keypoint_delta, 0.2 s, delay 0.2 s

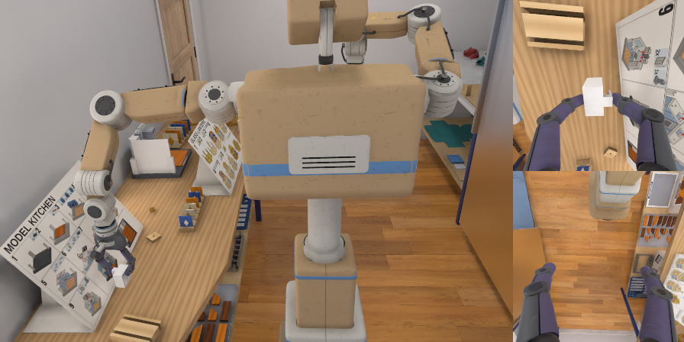R 304 560 1385, 0 100 0, -100 0 8, 126, tips 0 -74 146, 0 74 147. L -469 835 937, -1 100 -1, -99 -1 17, 35, tips 0 26 145, 0 -26 146. Base. Camera 959, -3 49 87, 100 7 0

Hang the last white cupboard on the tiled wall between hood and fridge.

R500500501500501499500500499i500500500 L472416584516501489487501514t500484495i500524491 B500500500
